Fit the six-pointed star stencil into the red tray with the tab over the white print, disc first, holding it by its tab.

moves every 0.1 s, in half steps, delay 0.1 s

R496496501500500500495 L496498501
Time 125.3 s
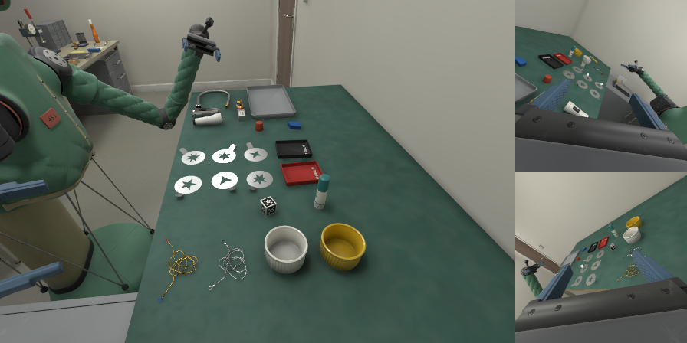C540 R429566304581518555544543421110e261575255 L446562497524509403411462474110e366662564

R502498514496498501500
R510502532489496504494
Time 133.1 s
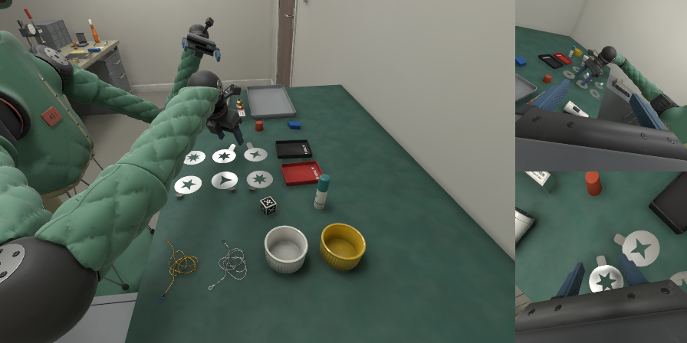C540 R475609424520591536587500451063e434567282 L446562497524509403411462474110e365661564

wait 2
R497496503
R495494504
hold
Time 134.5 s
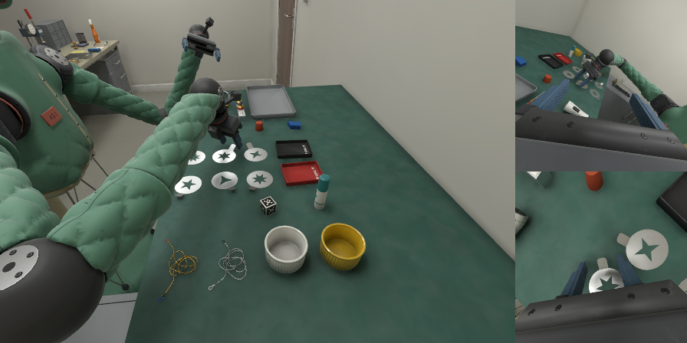C540 R475615425520591536587500451042e435569283 L446562497524509403411462474110e365661564

R499504503
hold
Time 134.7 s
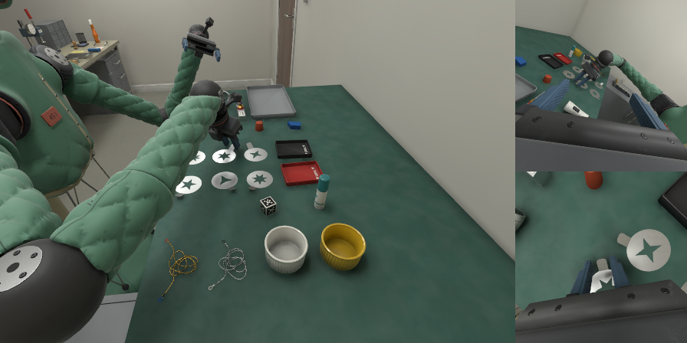C540 R475616425520591536587500451031e435570283 L446562497524509403411462474110e365661564

hold
R496498501500500500469
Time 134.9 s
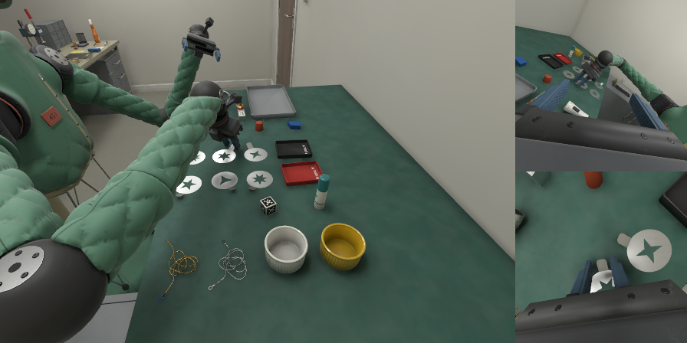C540 R475616425520591536587500451031e435570283 L446562497524509403411462474110e365661564

hold
hold
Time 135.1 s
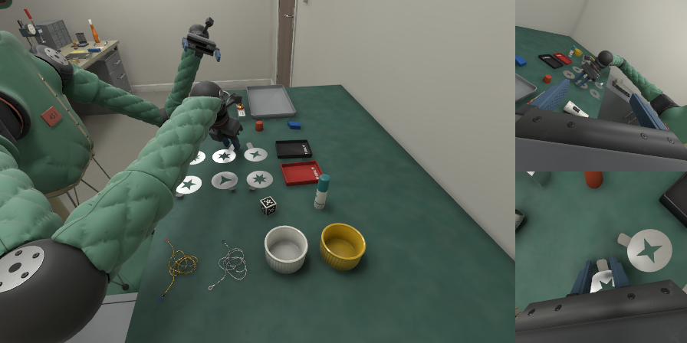C540 R475616425520591536587500451023e435570283 L446562497524509403411462474110e365661564

hold
hold
hold
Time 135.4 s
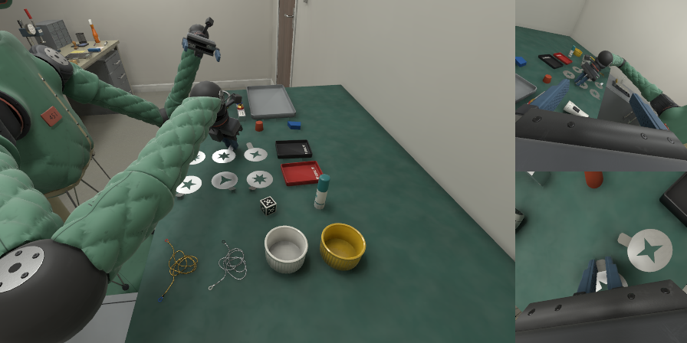C540 R475616425520591536587500451017e435570283 L446562497524509403411462474110e365661564

R500476500
R504454499500502500500
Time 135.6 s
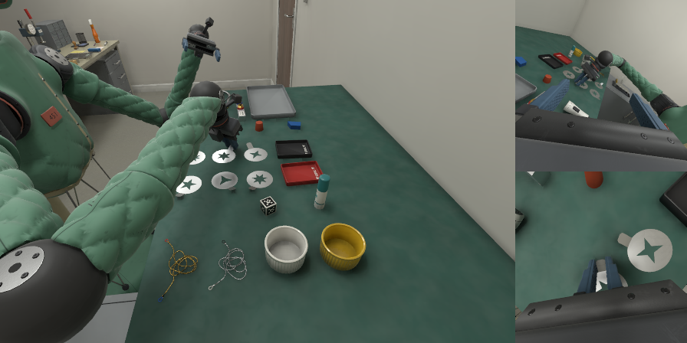C540 R475616425520591536587500451017e435570283 L446562497524509403411462474110e365661564

R520434490498512501500
R538426480498524501500e504466507
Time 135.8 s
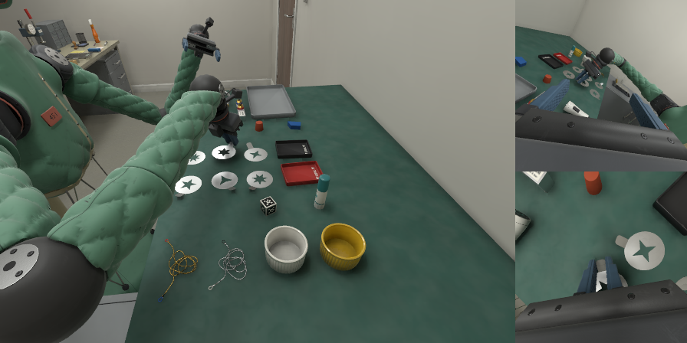C540 R476611425520591535587500450017e435569283 L446562497524509403411462474110e365661564

R558436470497532499500
R574450460497534497500
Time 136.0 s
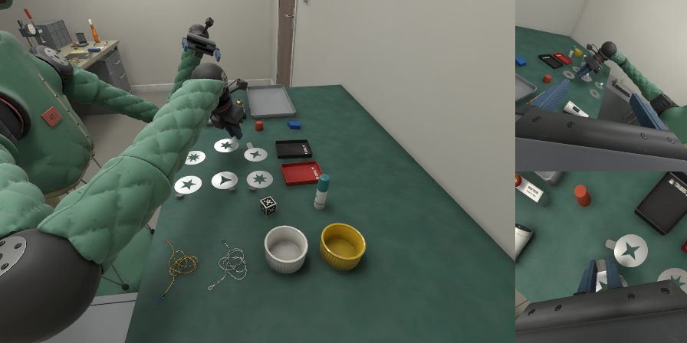C540 R481603422524592533581500442017e435565283 L446562497524509403411462474110e366661564

R581468456499534498500
R584478455501536496500
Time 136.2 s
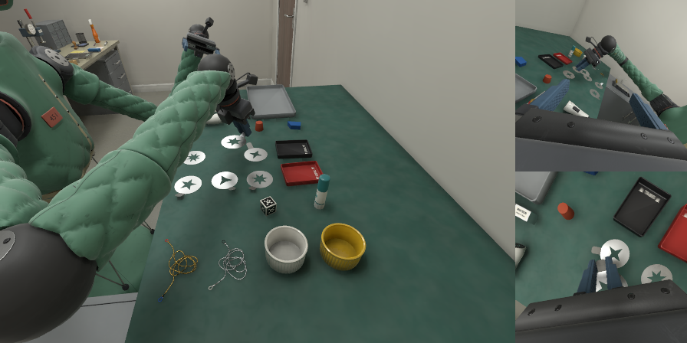C540 R489599418528592529573499432017e435563283 L446562497524509403411462474110e366662564

R586486454501536496500
R584490455500534494500
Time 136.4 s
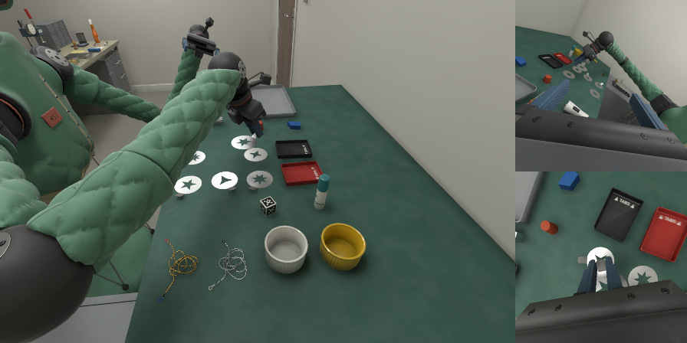C540 R499598413532591525564499423017e434562283 L446562497524509403411462474110e366662564

R584494455500534494500e506496506
R584498455502536493500
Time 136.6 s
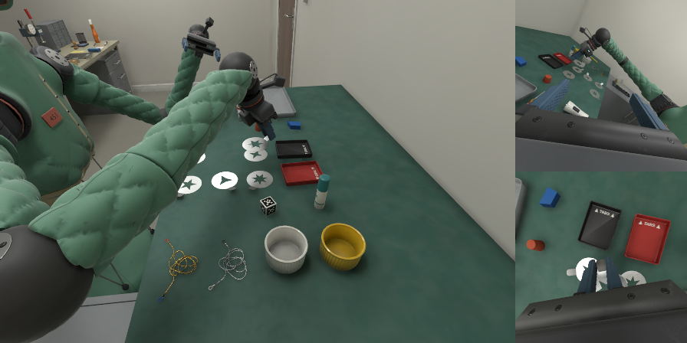C540 R508597408536591521554498416017e434563283 L446562497524509403411462474110e366662564

R586502454502536493500
R584508453504534492500
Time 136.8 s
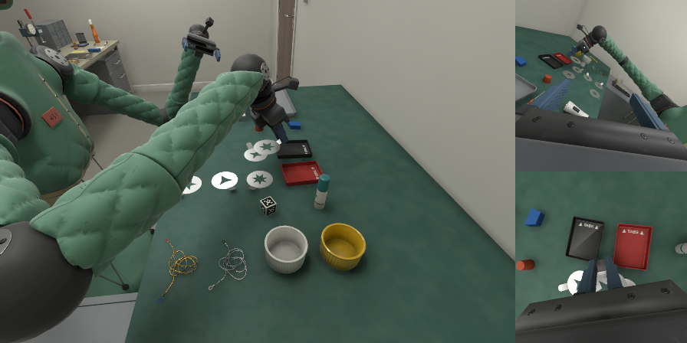C540 R517597403541590517543498410017e434562283 L446562497524509403411462474110e366662564

R583514456504532492500
R574518460504530492500
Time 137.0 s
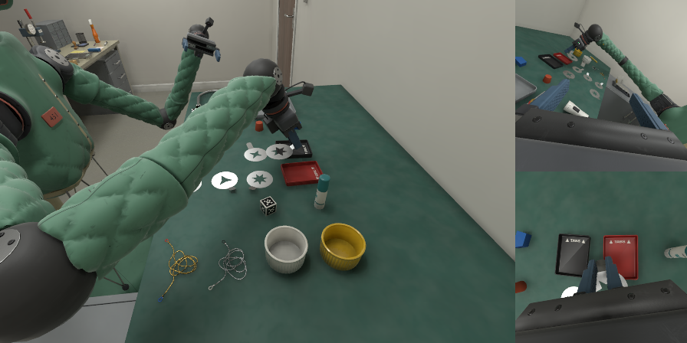C540 R526599398545589513531499405017e435563284 L446562497524509403411462474110e366662564

R559522469504526492500
R545522476504522492500
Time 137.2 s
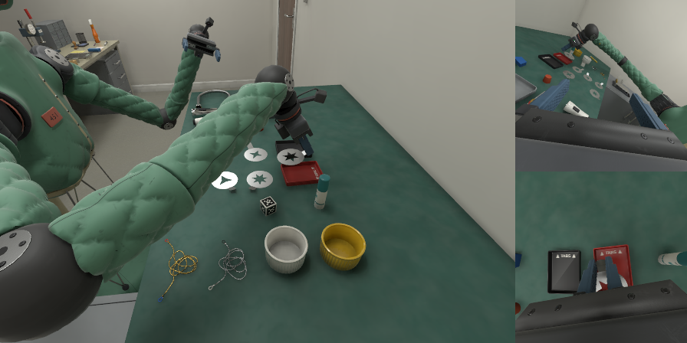C540 R534601394548587510521499402017e436564285 L446562497524509403411462474110e366662564

R525520486
R510516493
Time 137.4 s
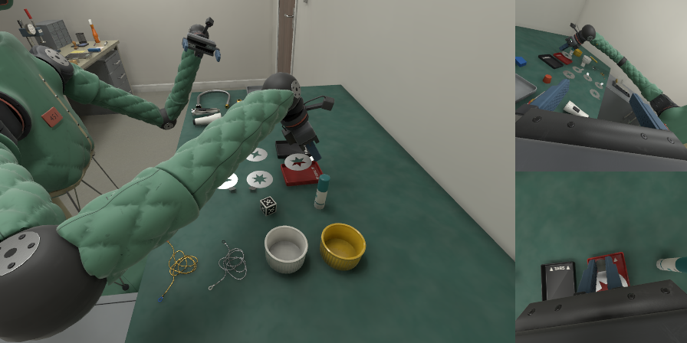C540 R538604392550586508514501401017e436565285 L446562497524509403411462474110e366662564

R503508497
R498502501
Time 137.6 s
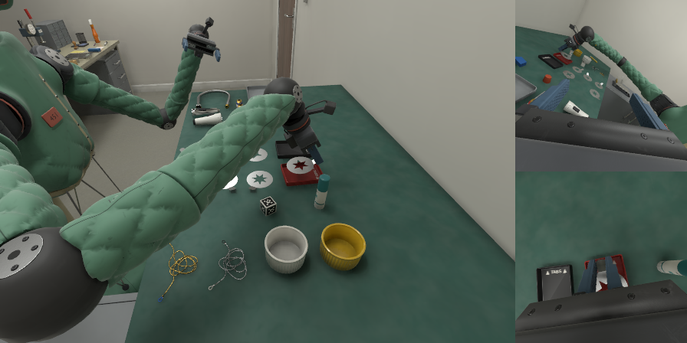C540 R539606391550586508514500401017e436566285 L446562497524509403411462474110e366662564

hold
hold
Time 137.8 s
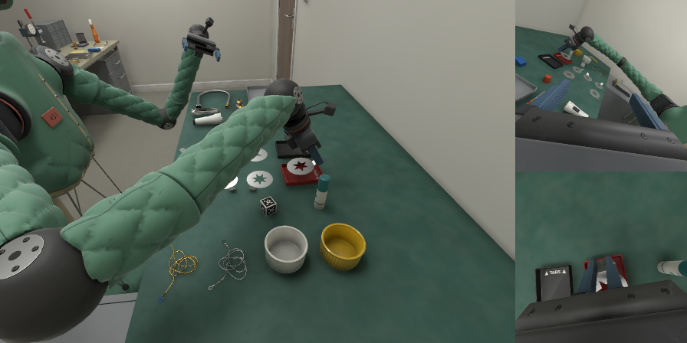C540 R539606391550586508514500401017e436567285 L446562497524509403411462474110e366662564

hold
R494502500500502500500e507498508
R490508501
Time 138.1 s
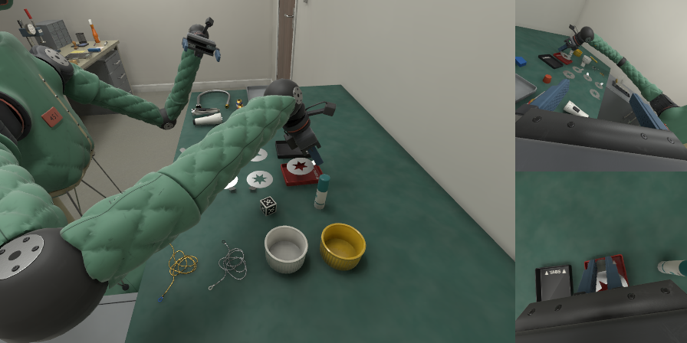C540 R539606391550586508514500401017e436567285 L446562497524509403411462474110e366662564

R492512500498502501500
R496518501497500503500
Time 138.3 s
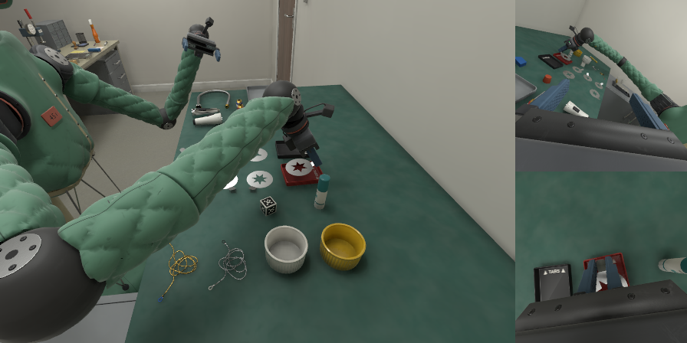C540 R538608391550586507513500401017e436566285 L446562497524509403411462474110e365661564

R499518503498500507500
R499518503500500506500
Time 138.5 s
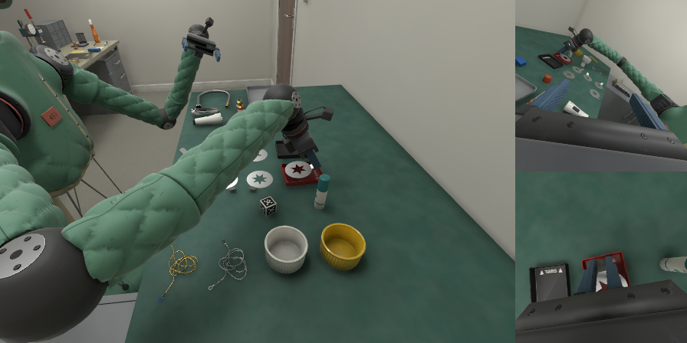C540 R538610391549587506513499401017e436567285 L446562497524509403411462474110e365661564

R498514501500500508500
R496514501499500509500
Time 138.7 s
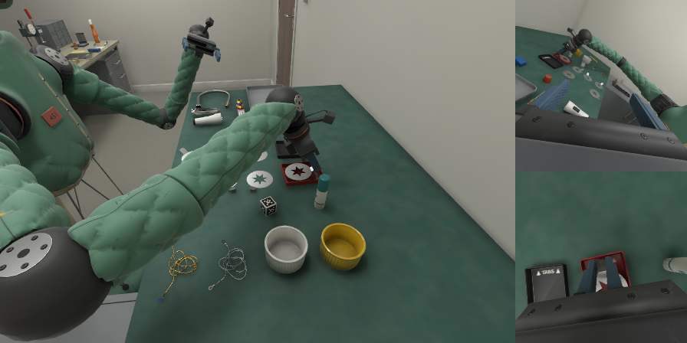C540 R538612391547588506513500401017e437567286 L446562497524509403411462474110e365661564

R496510501499500509500
R499510503498500507500
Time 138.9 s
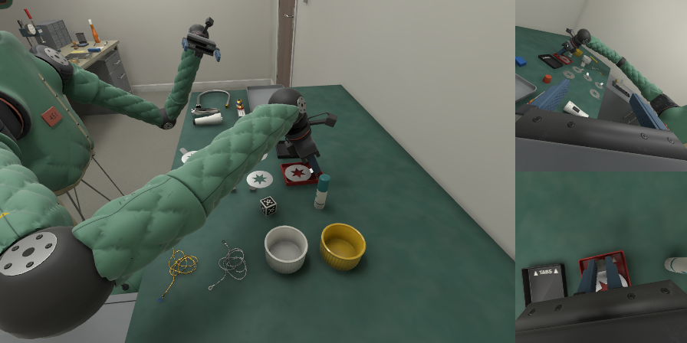C540 R538614391544590506513500401017e437568286 L446562497524509403411462474110e365661564

R499504503499500504500
R499502503499500503500
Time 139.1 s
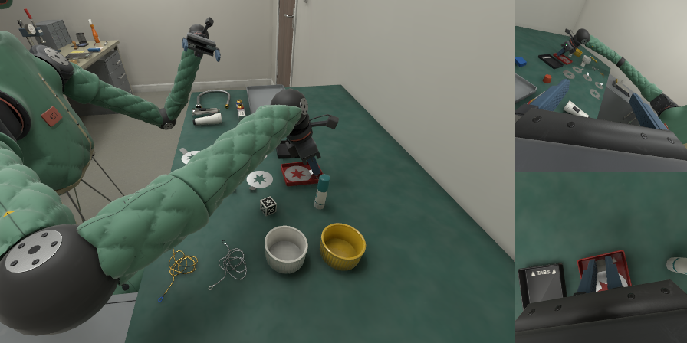C540 R538615391541591505513500401017e438568287 L446562497524509403411462474110e365661564

hold
hold
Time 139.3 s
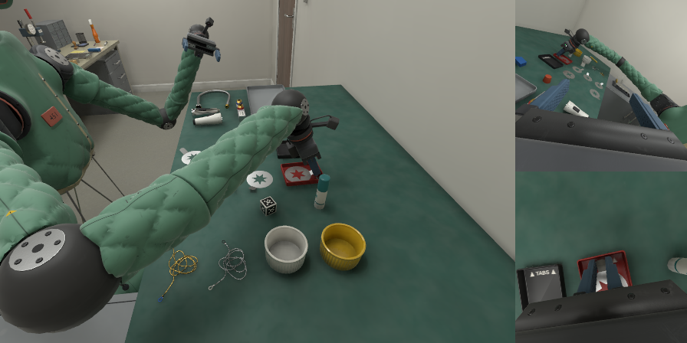C540 R538616391541591505513500401017e439568288 L446562497524509403411462474110e365661564

hold
R496496501500500500510
R496496501500500500509
hold
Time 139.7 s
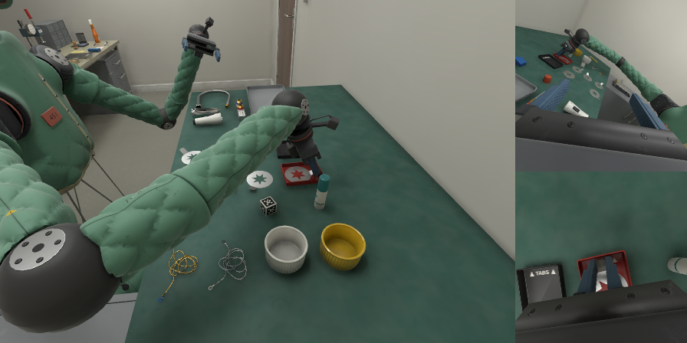C540 R538616391541591505513500401017e439568288 L446562497524509403411462474110e365661564

hold
R498486501500500500504
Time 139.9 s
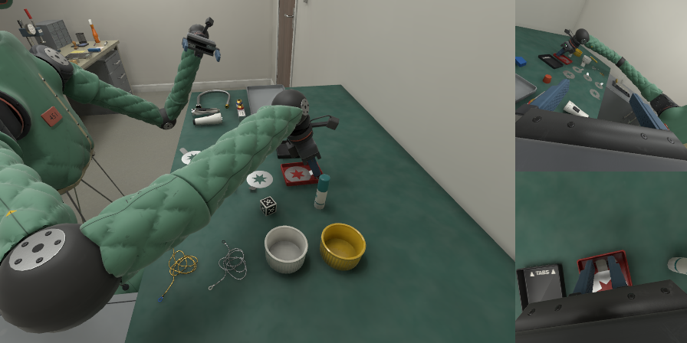C540 R538616391541591505513500401026e439568288 L446562497524509403411462474110e365661564

R496470501
R494446500500500500516
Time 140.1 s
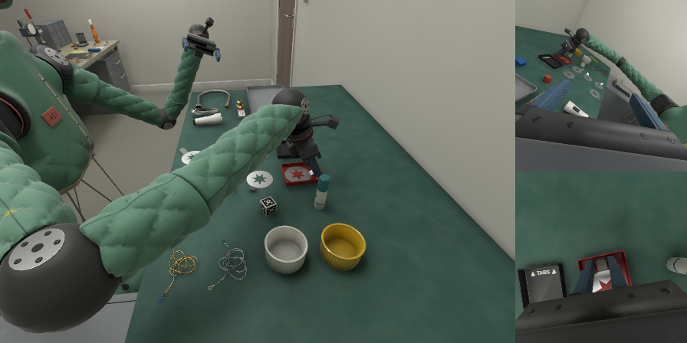C540 R538614391541591505513500401026e439568288 L446562497524509403411462474110e365661564

R489426499
R485418500500500500512e504474507
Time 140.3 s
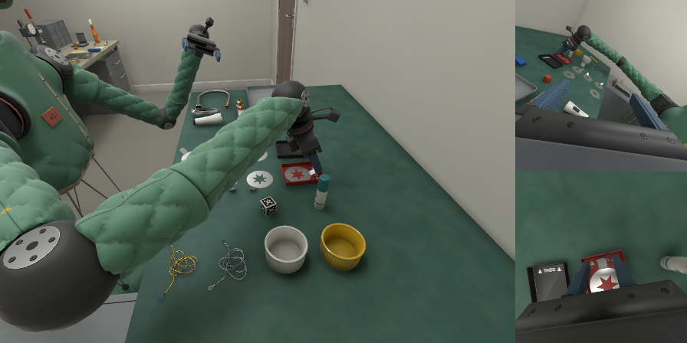C540 R538609391541591505513500401042e438567288 L446562497524509403411462474110e365661564

R481422500e501472504
R481438500500500500506
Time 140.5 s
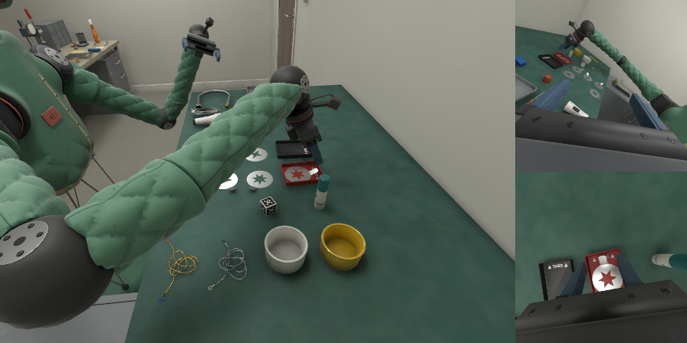C540 R536600391541591505513500401054e438564287 L446562497524509403411462474110e365661564

R481456500
R487470500
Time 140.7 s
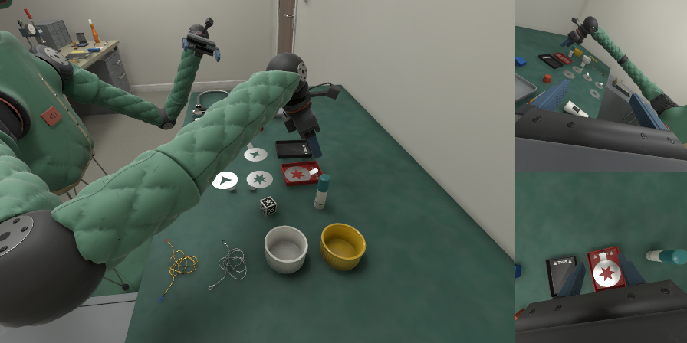C540 R534595390541591505513500401060e437561287 L446562497524509403411462474110e365661564

R494486500
hold
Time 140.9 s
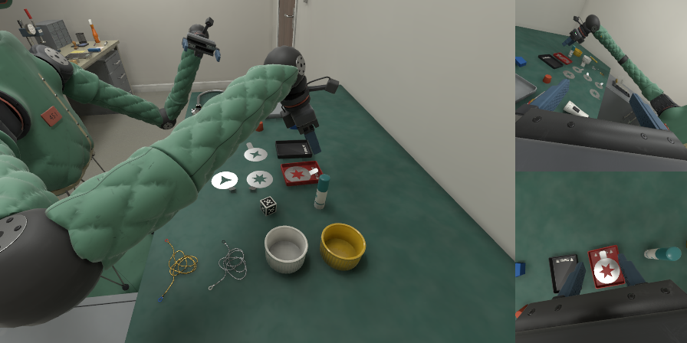C540 R533592390541591505513500401060e437560286 L446562497524509403411462474110e365661564

hold
R496496501
hold
